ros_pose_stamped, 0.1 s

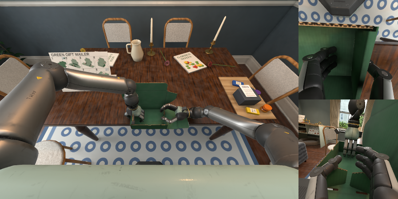R 464 -89 848, -5 100 1, 98 4 22, 35, tips 0 -26 144, 23 28 146, 0 27 146, -23 26 146. L 471 96 780, 0 0 -100, 3 100 0, 58, tips 0 39 145, 23 -37 146, 0 -36 146, -23 -37 146. Base. Head 0 55. Camera 124 0 1498, 57 0 -82, 0 -100 0
right_pose: {position: {x: 0.4642, y: -0.0889, z: 0.8485}, orientation: {x: -0.428, y: -0.560, z: -0.543, w: 0.456}}
right_gripper: {position: 0.0353}
right_thumb: {thumb_x: 0.0000, thumb_y: -0.0257, thumb_z: 0.1444}
right_index: {index_x: 0.0230, index_y: 0.0277, index_z: 0.1465}
right_middle: {middle_x: 0.0000, middle_y: 0.0273, middle_z: 0.1462}
right_ring: {ring_x: -0.0230, ring_y: 0.0259, ring_z: 0.1462}
left_pose: {position: {x: 0.4713, y: 0.0960, z: 0.7803}, orientation: {x: 0.013, y: 1.000, z: 0.002, w: 0.001}}
left_gripper: {position: 0.0582}
left_thumb: {thumb_x: 0.0000, thumb_y: 0.0394, thumb_z: 0.1446}
left_index: {index_x: 0.0230, index_y: -0.0374, index_z: 0.1460}
left_middle: {middle_x: 0.0000, middle_y: -0.0364, middle_z: 0.1461}
left_ring: {ring_x: -0.0230, ring_y: -0.0368, ring_z: 0.1461}
base: {forward: 0.0000, left: 0.0000, turn_left: 0.000}
head: {pan: 0.001, tilt: 0.960}

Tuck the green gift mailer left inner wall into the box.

right_pose: {position: {x: 0.4635, y: -0.0906, z: 0.8412}, orientation: {x: -0.432, y: -0.556, z: -0.541, w: 0.460}}
right_gripper: {position: 0.0378}
right_thumb: {thumb_x: 0.0000, thumb_y: -0.0285, thumb_z: 0.1449}
right_index: {index_x: 0.0230, index_y: 0.0271, index_z: 0.1464}
right_middle: {middle_x: 0.0000, middle_y: 0.0270, middle_z: 0.1459}
right_ring: {ring_x: -0.0230, ring_y: 0.0271, ring_z: 0.1463}
left_pose: {position: {x: 0.4708, y: 0.0952, z: 0.7711}, orientation: {x: 0.013, y: 1.000, z: 0.004, w: 0.001}}
left_gripper: {position: 0.0599}
left_thumb: {thumb_x: 0.0000, thumb_y: 0.0398, thumb_z: 0.1446}
left_index: {index_x: 0.0230, index_y: -0.0389, index_z: 0.1464}
left_middle: {middle_x: 0.0000, middle_y: -0.0378, middle_z: 0.1466}
left_ring: {ring_x: -0.0230, ring_y: -0.0382, ring_z: 0.1466}
base: {forward: 0.0000, left: -0.0001, turn_left: 0.000}
head: {pan: 0.002, tilt: 0.959}
